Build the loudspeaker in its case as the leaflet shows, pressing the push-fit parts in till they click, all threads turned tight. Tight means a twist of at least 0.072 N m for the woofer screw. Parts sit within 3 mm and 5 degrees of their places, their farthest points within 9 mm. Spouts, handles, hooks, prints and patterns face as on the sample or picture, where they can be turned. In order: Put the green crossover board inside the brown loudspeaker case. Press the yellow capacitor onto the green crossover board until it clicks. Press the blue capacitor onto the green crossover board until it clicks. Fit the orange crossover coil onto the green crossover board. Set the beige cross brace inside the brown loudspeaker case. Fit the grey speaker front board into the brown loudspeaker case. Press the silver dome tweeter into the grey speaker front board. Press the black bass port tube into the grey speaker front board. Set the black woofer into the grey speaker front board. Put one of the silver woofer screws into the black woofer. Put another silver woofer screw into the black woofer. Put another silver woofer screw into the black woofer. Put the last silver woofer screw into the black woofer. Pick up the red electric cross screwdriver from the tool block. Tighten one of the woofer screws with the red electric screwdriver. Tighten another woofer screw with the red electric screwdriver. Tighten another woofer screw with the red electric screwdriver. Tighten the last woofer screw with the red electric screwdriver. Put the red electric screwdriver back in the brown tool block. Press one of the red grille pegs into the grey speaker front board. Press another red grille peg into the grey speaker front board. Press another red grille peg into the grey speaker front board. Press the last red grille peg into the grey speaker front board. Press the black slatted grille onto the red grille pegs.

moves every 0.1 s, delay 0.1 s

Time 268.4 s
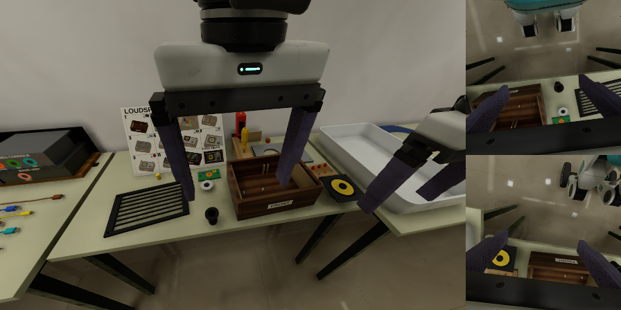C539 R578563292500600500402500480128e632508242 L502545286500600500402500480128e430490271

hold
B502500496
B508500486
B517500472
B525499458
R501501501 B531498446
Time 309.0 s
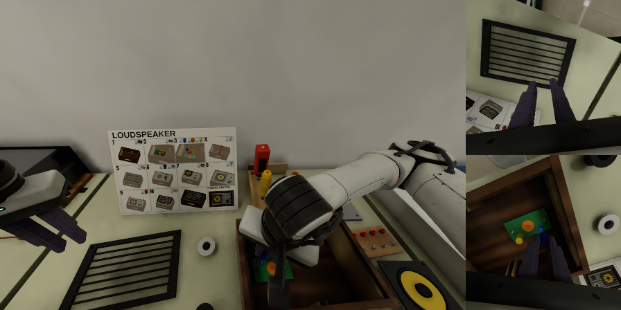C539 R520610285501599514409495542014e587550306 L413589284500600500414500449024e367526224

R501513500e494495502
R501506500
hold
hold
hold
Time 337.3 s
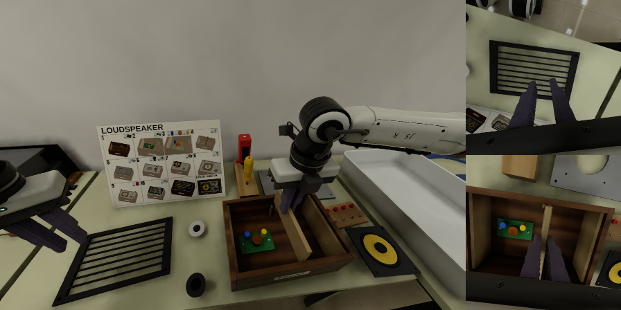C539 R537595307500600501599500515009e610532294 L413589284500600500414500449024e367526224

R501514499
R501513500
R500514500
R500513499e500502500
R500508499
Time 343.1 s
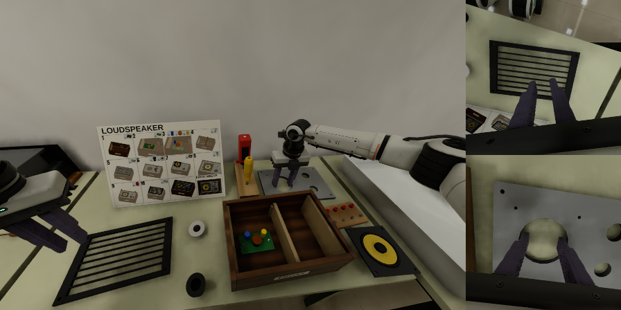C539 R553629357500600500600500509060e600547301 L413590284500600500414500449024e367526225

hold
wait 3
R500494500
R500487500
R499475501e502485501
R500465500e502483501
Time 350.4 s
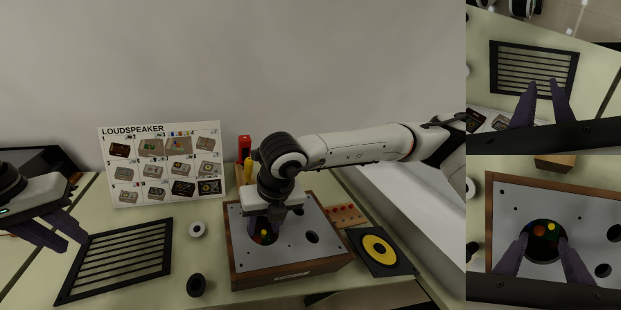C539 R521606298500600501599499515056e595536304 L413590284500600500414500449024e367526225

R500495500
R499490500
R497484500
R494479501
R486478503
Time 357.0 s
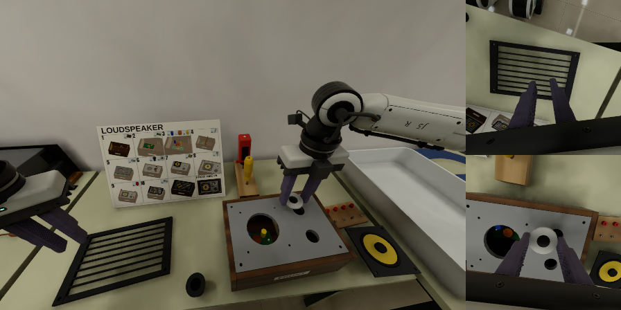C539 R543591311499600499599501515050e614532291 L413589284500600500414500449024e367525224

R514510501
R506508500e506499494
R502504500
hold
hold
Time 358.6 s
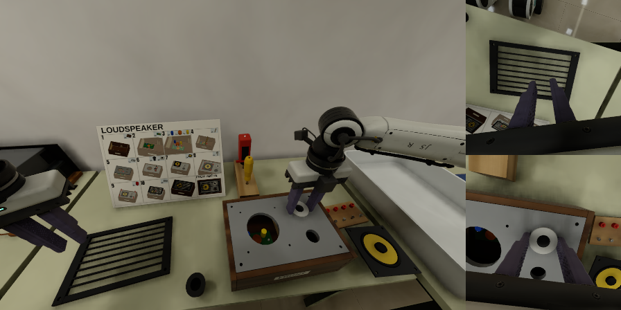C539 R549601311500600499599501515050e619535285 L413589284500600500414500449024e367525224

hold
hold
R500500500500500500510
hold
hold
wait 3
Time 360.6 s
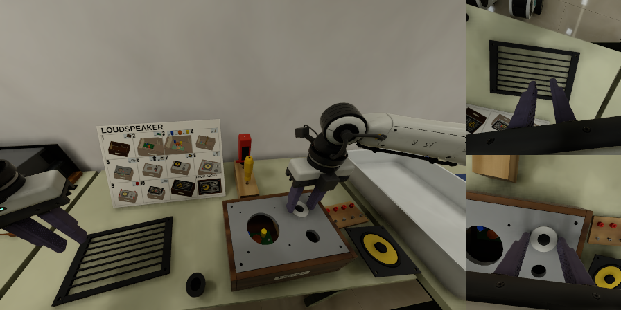C539 R549599311500600500599500515041e619535285 L413589284500600500414500449024e367525224

hold
hold
R500503500
R500506500
R500508500
R500511500
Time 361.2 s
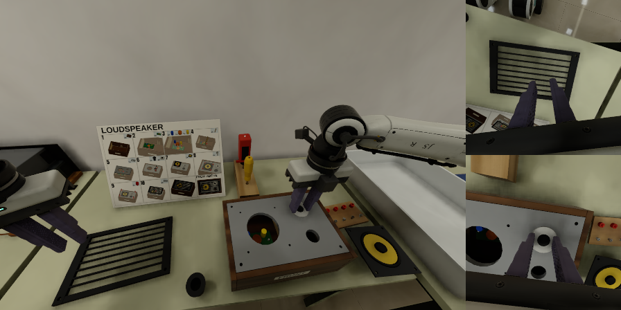C539 R549600312500600500599500515032e619535285 L413589284500600500414500449024e367525225

R500515500
R500519500
R500522500
R500525500
hold
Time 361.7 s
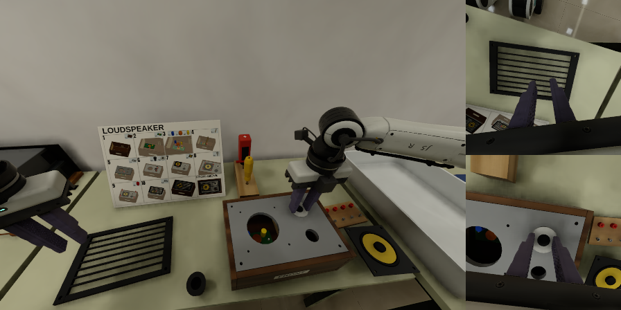C539 R549601312500600501599500515033e619536286 L413589284500600500414500449024e367525226

hold
R501502503 L501501503
R501502503500500500500
hold
hold
hold
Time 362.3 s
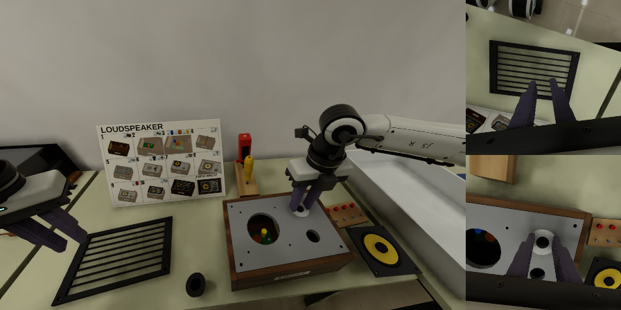C539 R549600312500600501599500515032e619535285 L413589284500600500414500449024e367525225

R500502496
R499501494
R499497494
R498492496
R492486495
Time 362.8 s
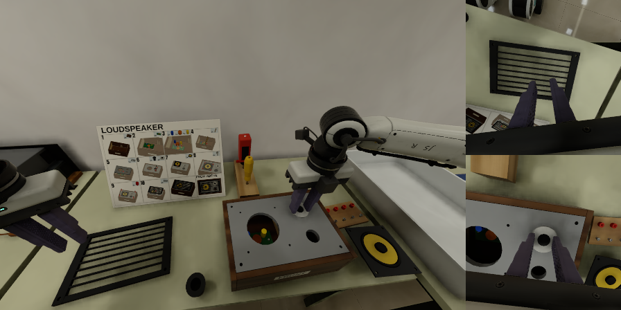C539 R549600311500600501599500515032e619535285 L413589284500600500414500449024e367525225

R484484492499500500530
R475483487
R467484482
R461487477
R456491475500501500500e462487528
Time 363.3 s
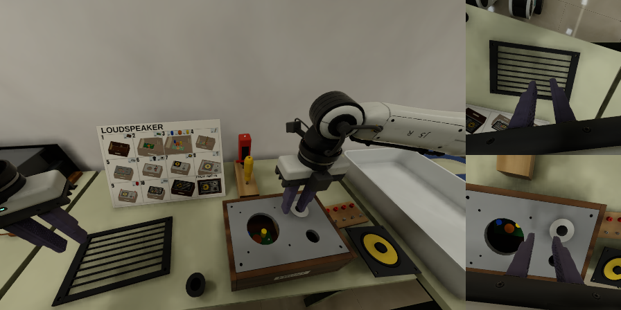C539 R538592305500600500599500515043e612532292 L413589284500600500414500449024e367525225

R454494474
R454496475
R454501475
R455505475499501501500
R456510475
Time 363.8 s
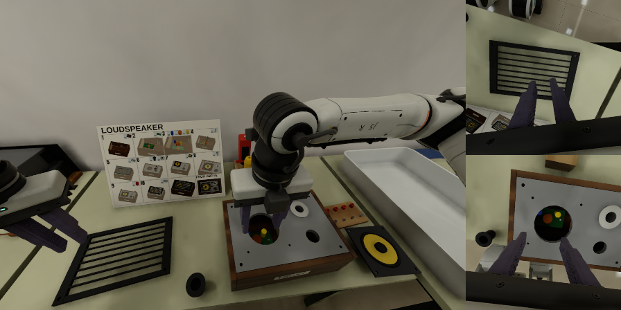C539 R514589291501600501599499514062e587527307 L413589284500600500414500449024e367525225

R456514475
R456516475
R457518476
R461520478
R468522482
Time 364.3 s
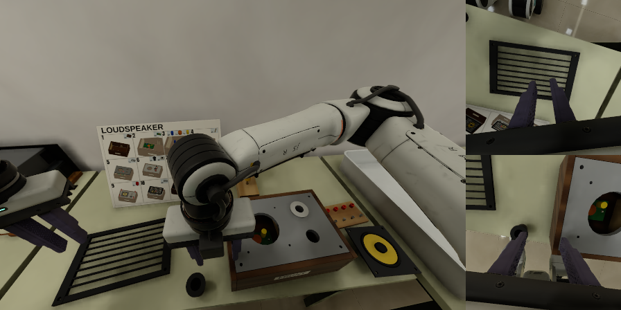C539 R490596278501600500599500514062e557528311 L413589284500600500414500449024e367525225

R476521487500501501500
R484519492
R492515496
R498511498
R500506500
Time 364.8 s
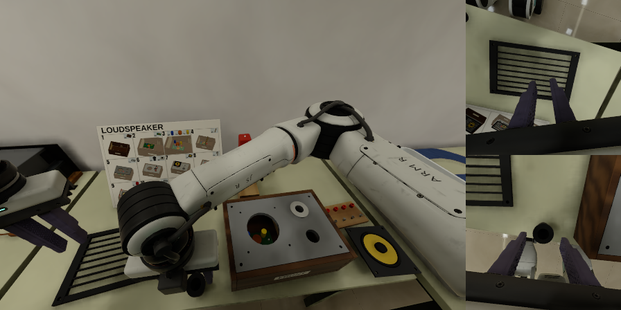C539 R478607271500600500599500513062e542534310 L413589284500600500414500449024e367525225

hold
hold
hold
R500504500
R500510500
R500516500
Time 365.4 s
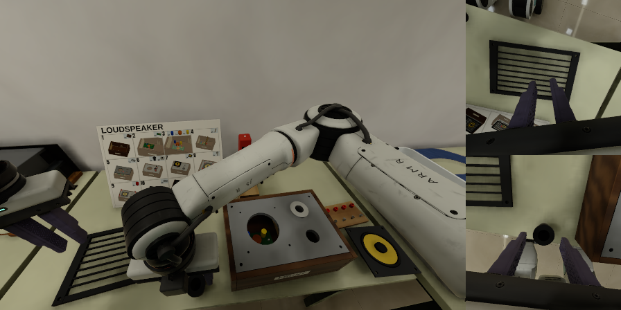C539 R478609271500600500599500513062e543535310 L413589284500600500414500449024e367525225

R500518500
R501515500
R500509500
hold
hold
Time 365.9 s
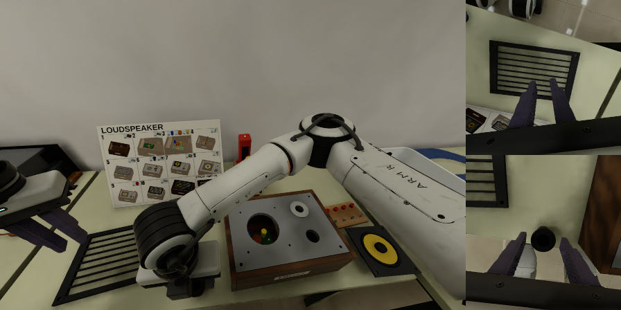C539 R478617271500600500599500513062e542539310 L413589284500600500414500449024e367525225

R500500500500499500460
R500500500500499500460
R500500500500500500460
hold
hold
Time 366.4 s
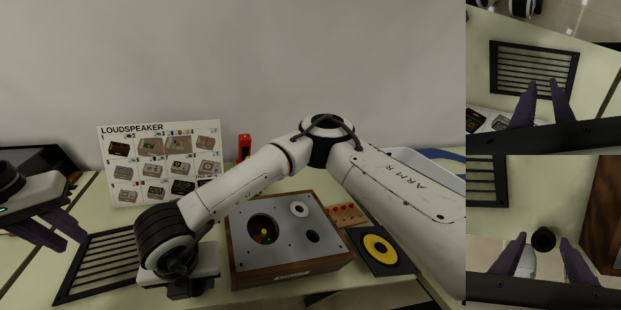C539 R478617271500600500599500513056e542539310 L413589284500600500414500449024e367525225

R500500500500500500460
R500500500500500500490
R500500500500500500490
R500500500500500500490
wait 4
R500495500
R500488500
R500478500
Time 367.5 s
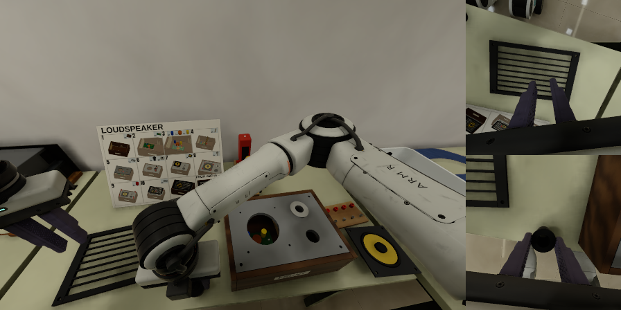C539 R478615271500600500599500513043e542539310 L413589284500600500414500449024e367525224

R501470500
R503462501
R506457502
R514458504
R523463507
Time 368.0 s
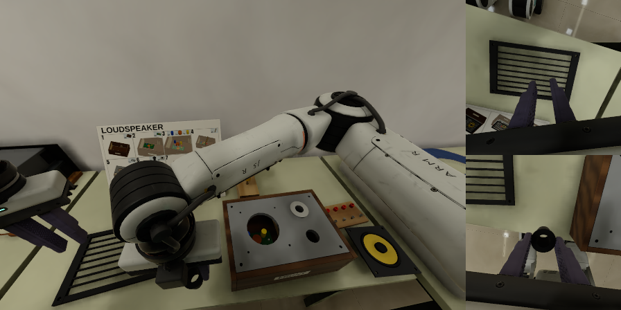C539 R480596272499600500599501513043e545530310 L413589284500600500414500449024e367525225

R533470510
R540476512
R544480513500499499500
R547482514
R548485514e556498492
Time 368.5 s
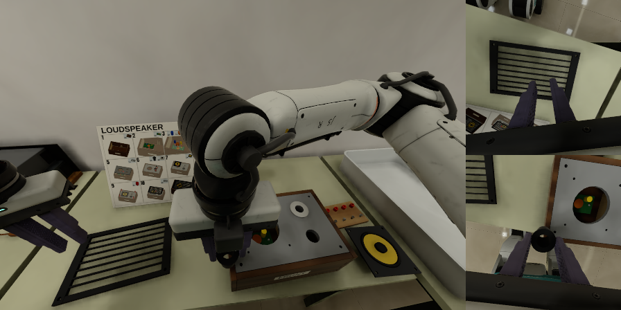C539 R500581278499600500599501514043e565523310 L413589284500600500414500449024e367525224

R549489515499499499500e557499486
R550495515e558506482
R550499515
R550504515
R550507515
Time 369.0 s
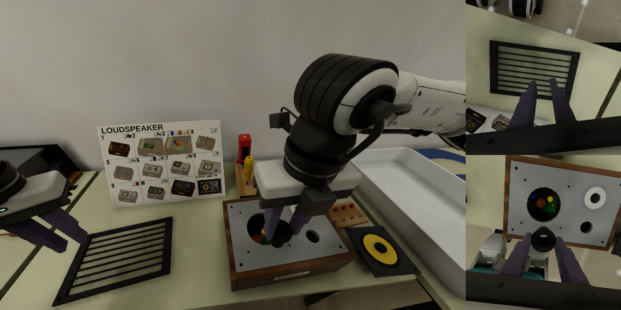C539 R527578286499600499599501515043e597525302 L413590284500600500414500449024e367525224

R547510514500499500500
R541511512
R533512509
R524512507
R514511504
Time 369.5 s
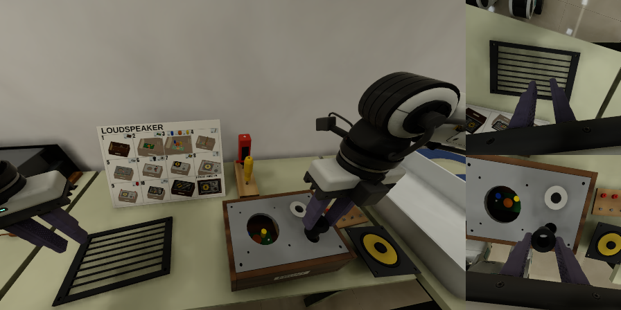C539 R549583292499600499599501516043e621533283 L413590284500600500414500449024e367525224

R506508502
R501504501
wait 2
R500500500
hold
R500502500
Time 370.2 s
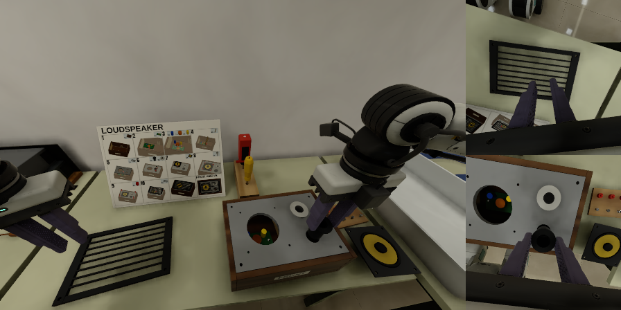C539 R552586293499600499599501516043e624535279 L413590284500600500414500449024e367525225

R500505500
R500508500500500499500
R500511500
R500516500
R500520500
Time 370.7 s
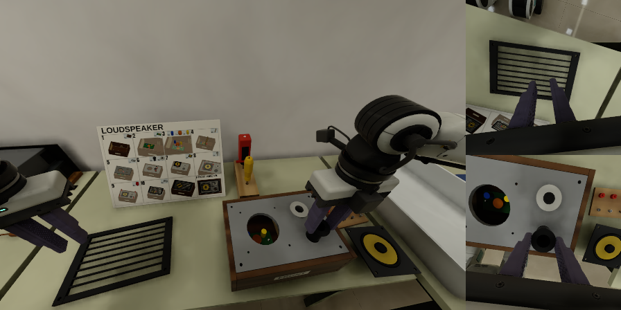C539 R552591293500600499599500516043e624536279 L413590284500600500414500449024e367525224

R500521500
R500521500
R500516500
R500510500
R500505500
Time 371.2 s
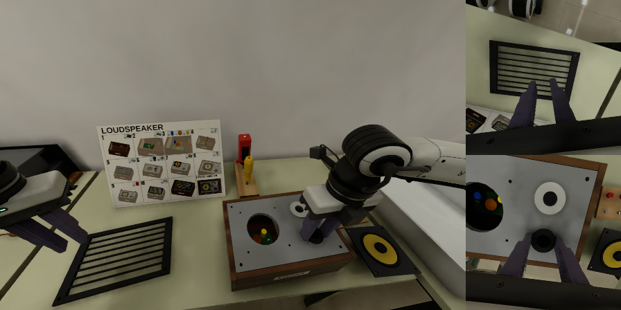C539 R552601293500600499599500516043e625539278 L413590284500600500414500449024e367525224

hold
hold
R500500500500500500511
hold
hold
hold
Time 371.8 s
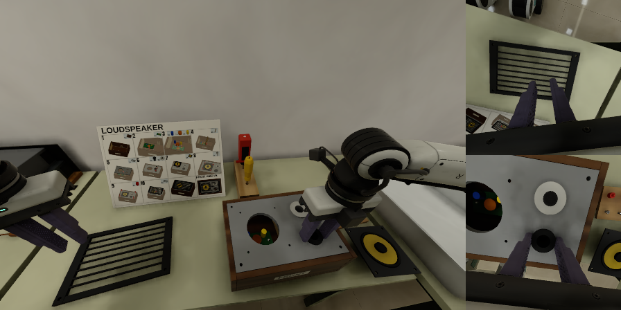C539 R552602293500600499599500516053e625540278 L413590284500600500414500449024e367525225

hold
R500498500
R500495500
R500494500
R500496500501500500500
R500498500
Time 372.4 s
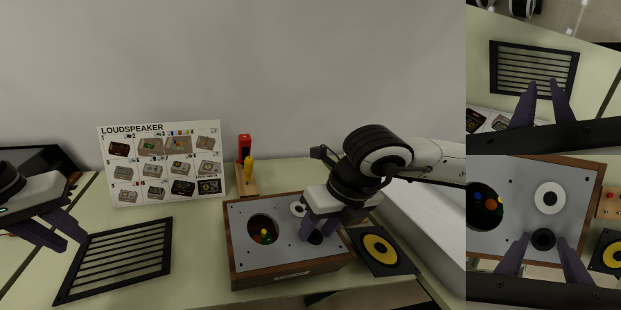C539 R552600293500600499599500516054e625539278 L413590284500600500414500449024e367525225

hold
hold
R500500500500500500472
hold
hold
hold
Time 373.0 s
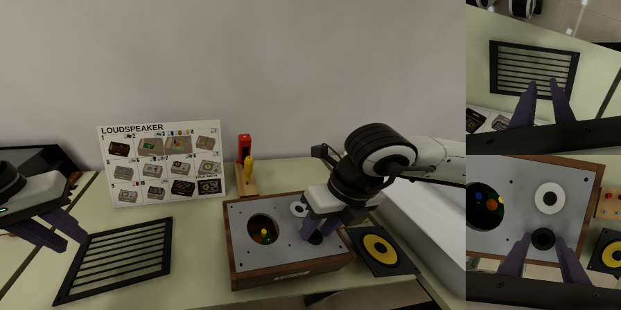C539 R552599293500600500599500516037e625539278 L413590284500600500414500449024e367525225

hold
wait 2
R500503500
R500506500
R500508500
R500510500e501499499
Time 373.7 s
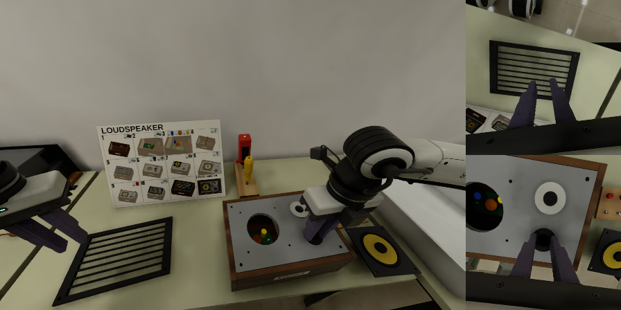C539 R552601293500600500599500516026e625540278 L413590284500600500414500449024e367525225

R500515500
R500519500
R500521500
R501501502
hold
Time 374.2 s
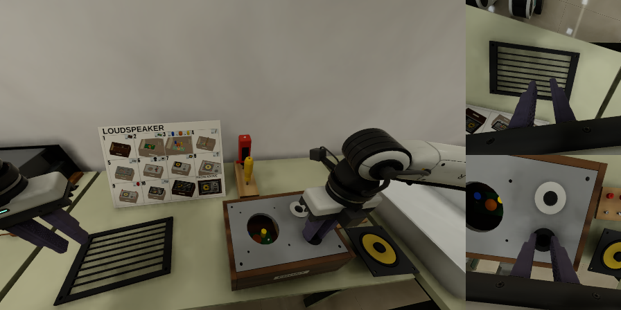C539 R552601294500600500599500516026e625539278 L413590284500600500414500449024e367525225

hold
hold
hold
hold
R499500497
R499499496
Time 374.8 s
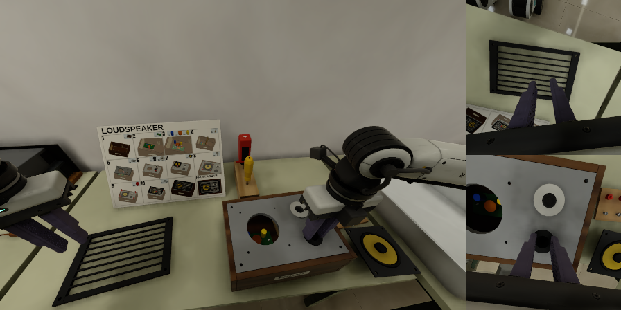C539 R552601294500600501599500516026e625539278 L413590284500600500414500449024e367525225

R500495497
R503491499
R510490500
R518490499500501500517
R528493499
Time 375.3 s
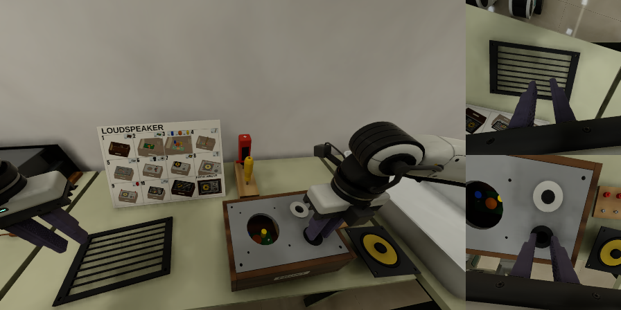C539 R554598293500600500599500516026e626538275 L413590284500600500414500449024e367525224

R536497499500502500500
R544503499500502500500
R550508499500502500500
R553510498500502500500
R552510498500502499500
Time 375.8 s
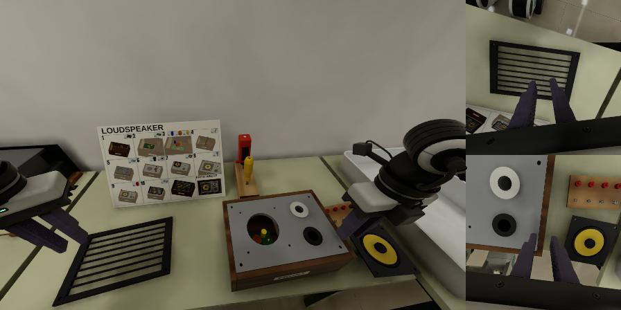C539 R574598292499600500599501513027e637536250 L413590284500600500414500449024e367525224

R548512498500502499500
R543514499500502499500e500498465
R534514499
R525513499500501500500
R514511500
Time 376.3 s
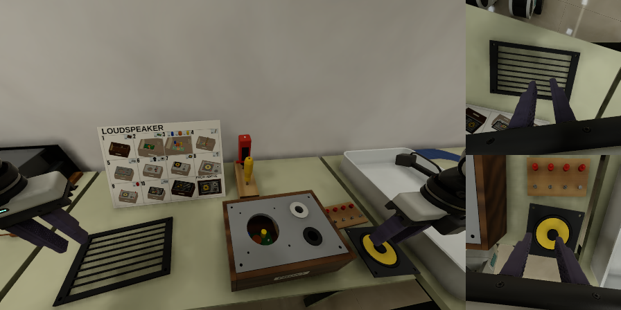C539 R599605291500600500600500509043e638533227 L413590284500600500414500449024e367525225

R506508500
R502505500
hold
hold
hold
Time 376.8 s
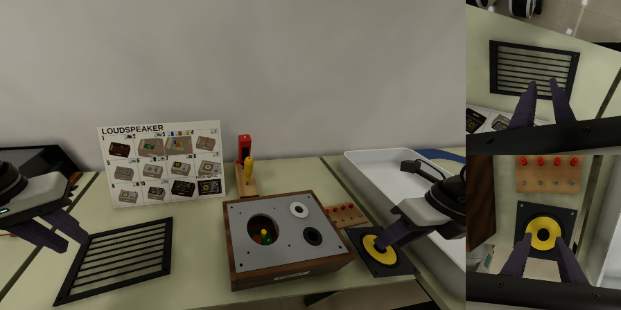C539 R603609291499600500600501509043e638533225 L413590284500600500414500449024e367525224

R500504500
R500510500500501499500
R500516500
R499518500
R500514500
R500508501
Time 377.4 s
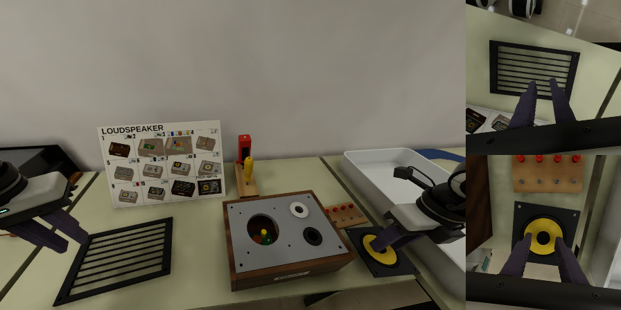C539 R603615291500600500600500508043e638532227 L413590284500600500414500449024e367525225

R500504500
hold
hold
R500500500500500500460
R500500500500500500460
R500500500500500500460
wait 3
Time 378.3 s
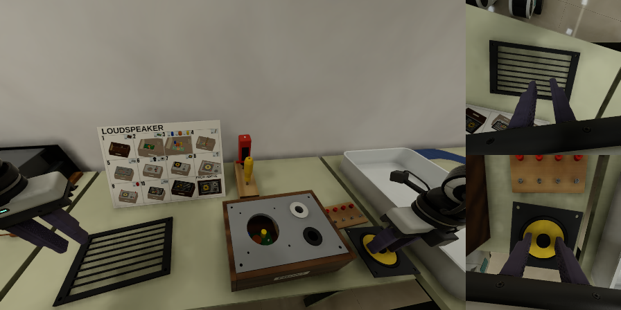C539 R603617291500600500600500508043e638532227 L413590284500600500414500449024e367525225

hold
R500500500500500500472
hold
hold
R500494500
R500487500
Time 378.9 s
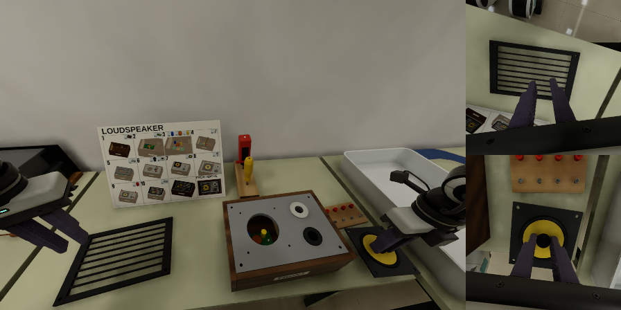C539 R603617291500600500600500508025e638532227 L413590284500600500414500449024e367525224

R499475501
R499464501e500505494
R496457501
R490455501
R481458501
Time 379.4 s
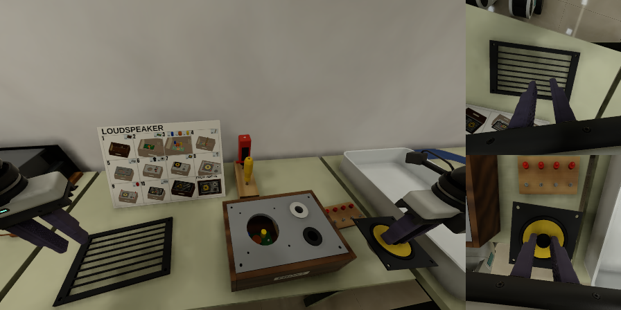C539 R601600291500600500600500508025e638533225 L413590284500600500414500449024e367525224

R472463503500499500500
R461471504
R453477505500498500500
R450480504
R449481504500499501500
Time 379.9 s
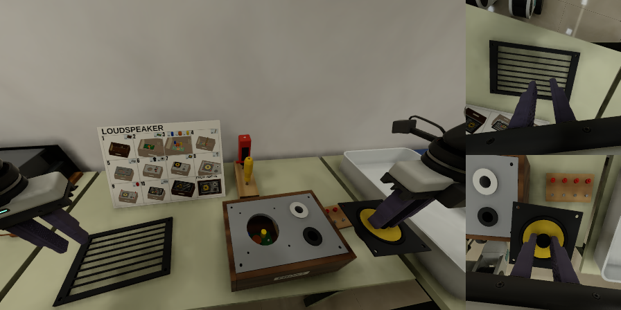C539 R582584293501600500600499510025e638534243 L413590284500600500414500449024e367525224

R448484505500498501500
R447488505e472497564
R446494505500499500500e467495561
R446498505500499500500e462494556
R445502505500498501500
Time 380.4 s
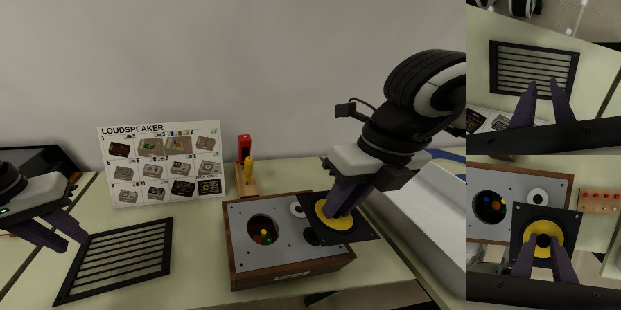C539 R553578295501600500599499512025e625534278 L413590284500600500414500449024e367525225

R445504505e457492543
R449507504500498501500e457490535
R454509504e461494528
R463511503e466501521
R473511503500499501500e475504514
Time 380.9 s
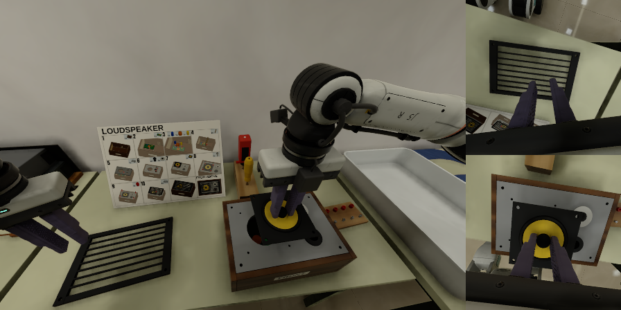C539 R526582298501600500599499515025e601530300 L413590284500600500414500449024e367525225

R484509502e486503507
R493507501e496501502
Re500501500
R500499500
hold
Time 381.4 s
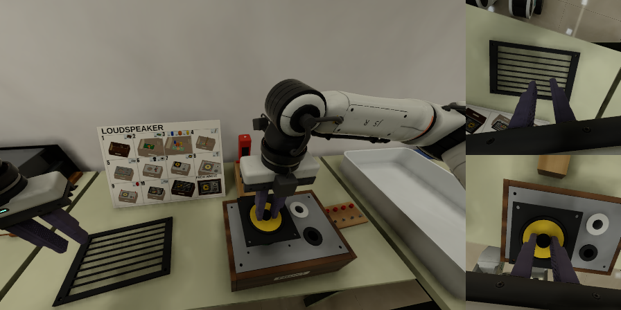C539 R520586298500600500599500516025e594532304 L413590284500600500414500449024e367525224

hold
R500502500
R500506500
R501509499
R501511500
R500516500
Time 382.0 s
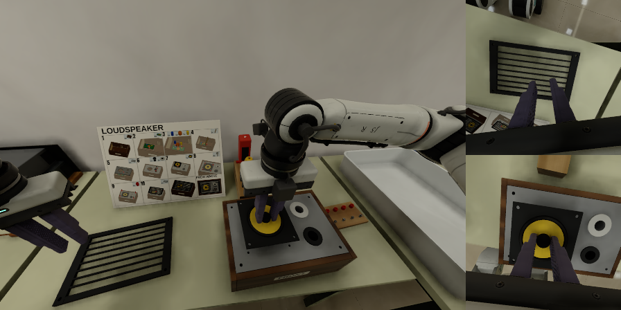C539 R520590298500600500599500516025e594533304 L413590284500600500414500449024e367525224

R500520500
R500518500
R500514499
R500507499
R500501500
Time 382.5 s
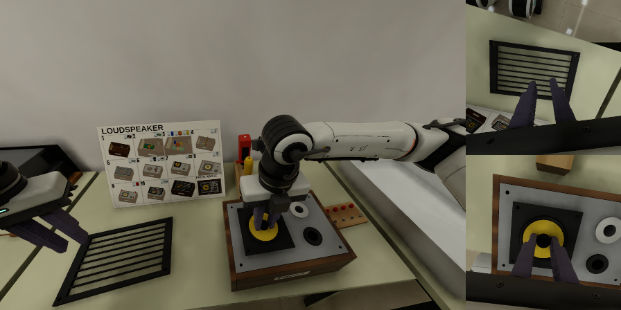C539 R520599298500600500599500516025e595538304 L413590284500600500414500449024e367525224

hold
hold
R500499500
R500501499
R500502499
R500501499501500500500
